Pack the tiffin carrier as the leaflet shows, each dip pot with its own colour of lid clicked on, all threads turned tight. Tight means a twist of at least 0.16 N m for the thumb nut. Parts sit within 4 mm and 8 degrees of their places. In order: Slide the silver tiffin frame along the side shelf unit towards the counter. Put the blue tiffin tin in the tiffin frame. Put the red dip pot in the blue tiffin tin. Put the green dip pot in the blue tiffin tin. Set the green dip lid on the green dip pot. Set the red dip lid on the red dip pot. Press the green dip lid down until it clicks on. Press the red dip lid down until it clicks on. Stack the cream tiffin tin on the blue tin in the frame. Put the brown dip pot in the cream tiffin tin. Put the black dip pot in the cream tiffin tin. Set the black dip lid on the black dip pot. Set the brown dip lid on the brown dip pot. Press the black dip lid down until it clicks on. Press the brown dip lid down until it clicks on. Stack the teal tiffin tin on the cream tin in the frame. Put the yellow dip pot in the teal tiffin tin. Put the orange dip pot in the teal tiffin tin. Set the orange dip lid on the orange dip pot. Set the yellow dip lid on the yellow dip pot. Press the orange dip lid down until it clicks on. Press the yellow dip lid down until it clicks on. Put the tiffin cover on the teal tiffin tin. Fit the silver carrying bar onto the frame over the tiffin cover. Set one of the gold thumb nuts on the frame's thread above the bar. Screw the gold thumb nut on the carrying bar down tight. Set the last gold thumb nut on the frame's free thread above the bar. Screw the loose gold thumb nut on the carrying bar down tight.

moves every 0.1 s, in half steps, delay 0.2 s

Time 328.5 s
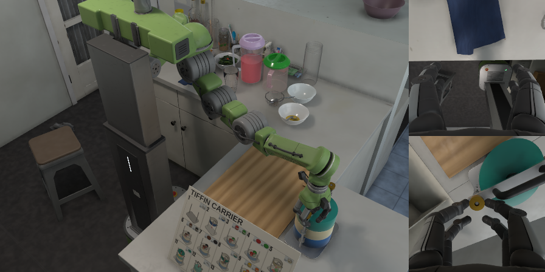C541 R573761443500600500593500538026t518480647i518521647m482517646r482481646e528713503 L459774713500600500575500433126t518574647i518426647m482426647r482574647e420739652

R490498500500542500500t500510497i500487496m500490496r500509496
R486498498500580500500t500513496i500482494m500486494r500513495
R482498501500602500500t500512496r500511496
R481498505500610500500t500513495i500482494
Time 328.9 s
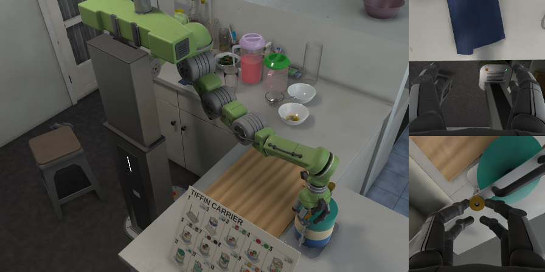C541 R572761443500600500600500510023t518482646i518520646m482508643r482490643e527715503 L459774713500600500575500433126t518574647i518426647m482426647r482574647e420739652

R481498507500610500500
R483498511500610500500
R486498512500610500500
R488498514500610500500
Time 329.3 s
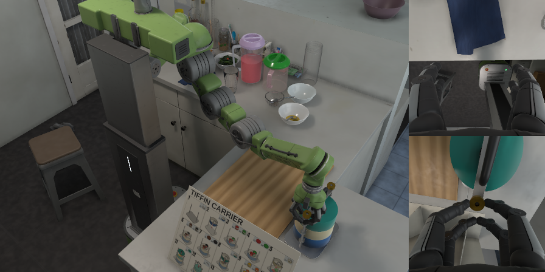C541 R569761444500600500583500445022t518482646i518520646m482505642r482493642e526719504 L459774713500600500575500433126t518574647i518426647m482426647r482574647e420739652

R491498518500612500500
R495498517500604500500
R496498511500568500500
hold
